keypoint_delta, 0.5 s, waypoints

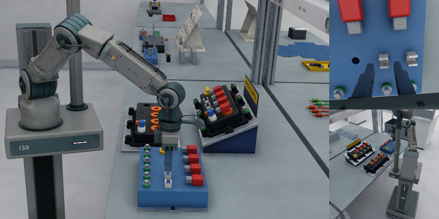R 32 669 1274, -1 100 0, 2 0 -100, 30. Base. Camera 780, 1 36 93, 100 -3 0

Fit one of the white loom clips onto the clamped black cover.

R501535501 B500500500
